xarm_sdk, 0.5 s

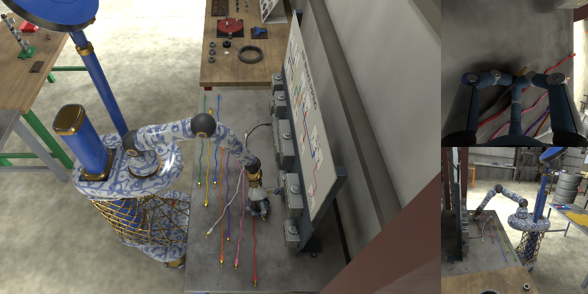R 608 -190 11, 18 -64 -75, -71 -62 35, 8, tips 0 -13 133, 8 4 127, -10 10 132. Base. Camera 475 -745 1305, -4 59 -81, 100 3 -3
arm.set_servo_cartesian([607.7, -190.4, 11.2, 155.2, -34.2, -34.4])
arm.set_gripper_position(46)
arm.move_thumb(0.0, -13.1, 132.6)
arm.move_index(7.6, 3.7, 126.5)
arm.move_middle(-9.9, 9.9, 132.4)
base.move(0.0, 0.0, 0.0)

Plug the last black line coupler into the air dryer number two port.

arm.set_servo_cartesian([602.0, -191.1, 29.7, 145.5, -43.5, -27.9])
arm.set_gripper_position(0)
arm.move_thumb(0.0, -5.5, 127.7)
arm.move_index(6.4, 3.8, 127.5)
arm.move_middle(-3.1, 1.4, 126.5)
